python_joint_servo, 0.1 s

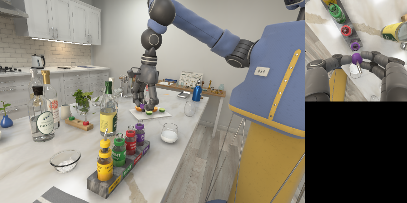R joints 121 33 -121 114 -71 17 -109, 704 -180 209, 1 -6 -100, 9 -99 6, 19, tips 0 -21 158, 15 20 161, -15 20 161. Torso joints 776. Base. Camera 967 363 423, -46 -84 -29, -88 46 9
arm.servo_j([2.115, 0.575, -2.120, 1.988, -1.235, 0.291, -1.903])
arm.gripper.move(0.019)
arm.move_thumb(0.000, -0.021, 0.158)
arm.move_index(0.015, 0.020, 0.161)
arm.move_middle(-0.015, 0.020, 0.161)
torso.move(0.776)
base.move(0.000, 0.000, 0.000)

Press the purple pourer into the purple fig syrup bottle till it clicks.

arm.servo_j([2.096, 0.576, -2.120, 1.990, -1.227, 0.281, -1.895])
arm.gripper.move(0.004)
arm.move_thumb(0.000, 0.002, 0.143)
arm.move_index(0.015, -0.002, 0.147)
arm.move_middle(-0.015, -0.003, 0.147)
